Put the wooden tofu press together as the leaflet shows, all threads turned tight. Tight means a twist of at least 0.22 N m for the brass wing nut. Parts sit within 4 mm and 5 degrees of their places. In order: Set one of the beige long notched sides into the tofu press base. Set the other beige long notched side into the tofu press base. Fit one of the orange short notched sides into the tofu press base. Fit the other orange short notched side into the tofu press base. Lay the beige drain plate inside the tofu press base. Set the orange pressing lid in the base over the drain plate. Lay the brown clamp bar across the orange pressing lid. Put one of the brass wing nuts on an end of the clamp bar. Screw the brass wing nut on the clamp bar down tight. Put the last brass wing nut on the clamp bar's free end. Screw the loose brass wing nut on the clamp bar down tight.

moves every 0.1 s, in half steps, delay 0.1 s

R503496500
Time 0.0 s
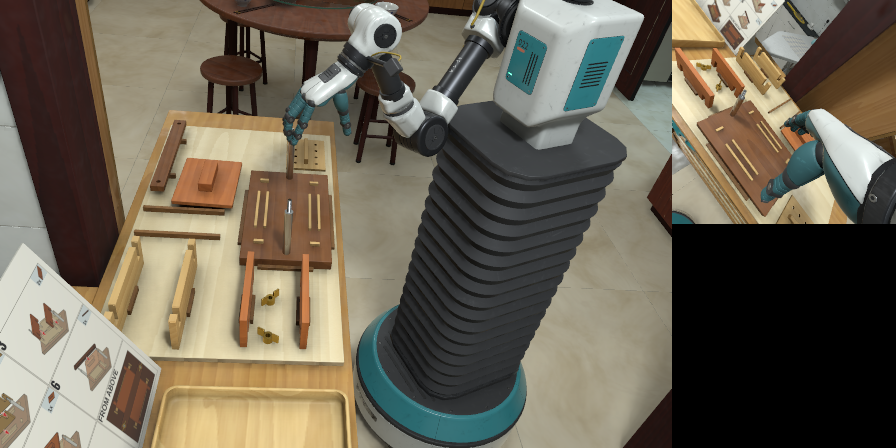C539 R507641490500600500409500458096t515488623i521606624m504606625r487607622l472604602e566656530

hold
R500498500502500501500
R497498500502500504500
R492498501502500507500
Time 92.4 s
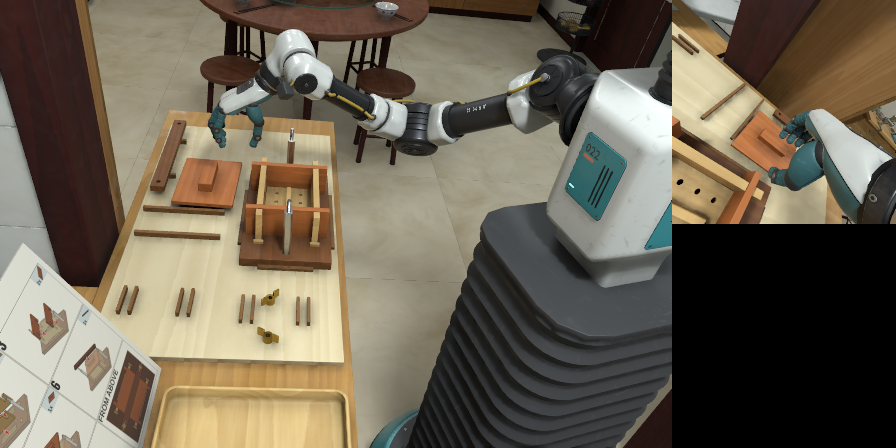C539 R465657503497600503401498490048t515515624i522578625m504578625r488579621l473581609e561646513

R485516503500502500500
R461538509498506499500
R437564512497510497500
R429572513497512497500
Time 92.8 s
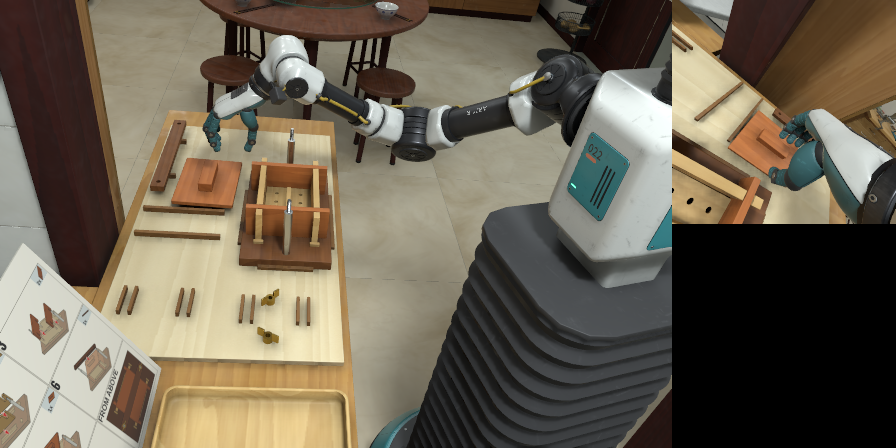C539 R460661504498600503400498492048t515515624i522578625m504578625r488579621l473581609e558647510

R436568511497510497500
R451550508497508500500
R475524505
hold
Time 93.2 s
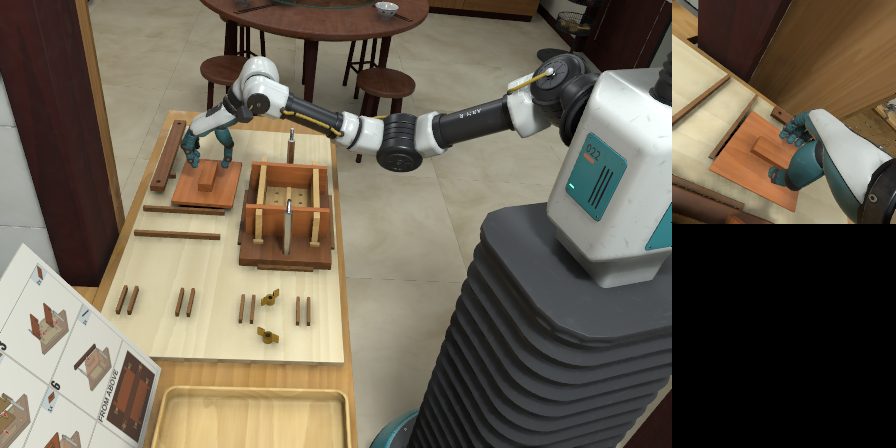C539 R448675506500600500400500499048t515515624i522578625m504578625r488579621l473581609e549646497

R503496500
hold
hold
R502518501
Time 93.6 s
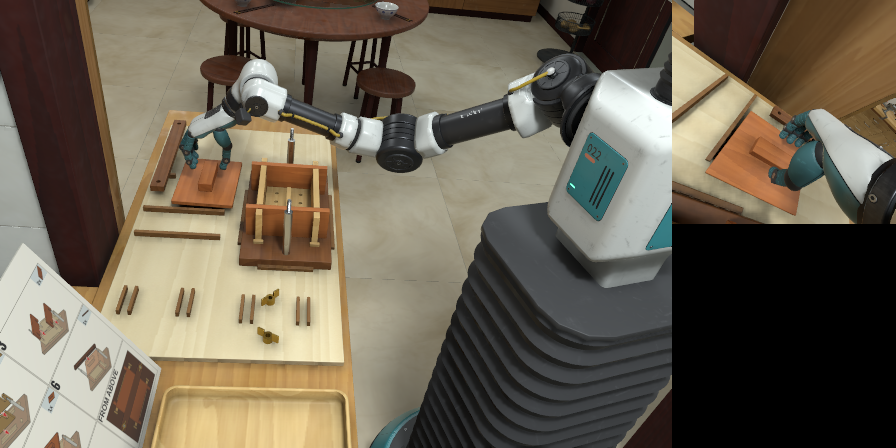C539 R448675506500600500400500499048t515515624i522578625m504578625r488579621l473581609e549646497

R499536504501502498500t500505500i499495500m500495500r500495500l500495500
R500546503i499498500m500499500
R500536500i500496500m500496500
R504520498t500505500i500498500
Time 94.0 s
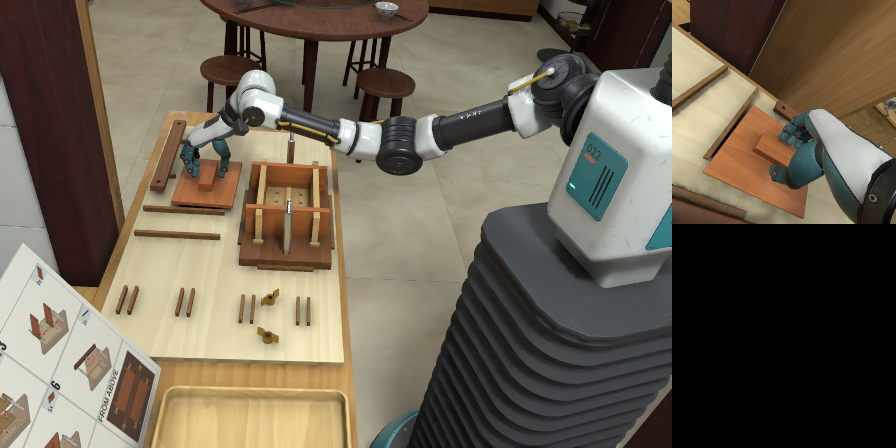C539 R447683507501600501400501499041t515520624i521575625m504576625r488574621l473576609e550647495

R504506498t501511498i500494499m500496499
Rt500503500i500498500m500499500
Rt500507499i500495500m500497500r500494500l500493500
Rt501512497i500493499m500496499
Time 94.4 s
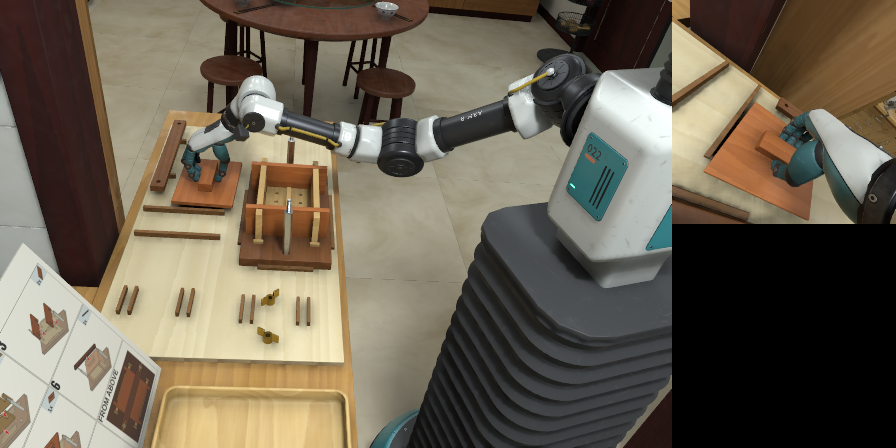C539 R448683507500600501400500500032t515525624i521572625m504572625r488573621l473575609e550648495

R503494500t501515496i500491498m500495499r500494500
R501474498t501515496i500491498m500495499r500496500l500497500
R503446497r500497499l500497500
R505412491i500492498m500496499r500497499
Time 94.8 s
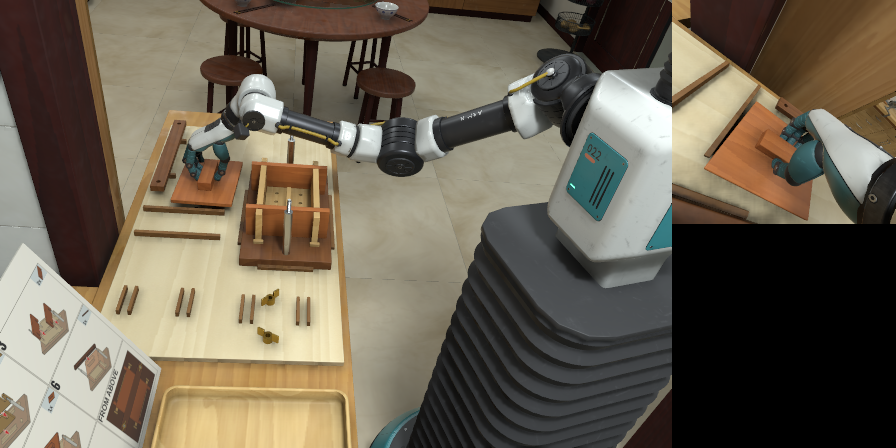C539 R447680507500600500400500500026t516528623i521569625m504569625r487569622l473568609e549647496

R513392482t500514496i499491498m500495499r500497499l500498500
R526394464499498502500
R540410444t500515496
R554442425
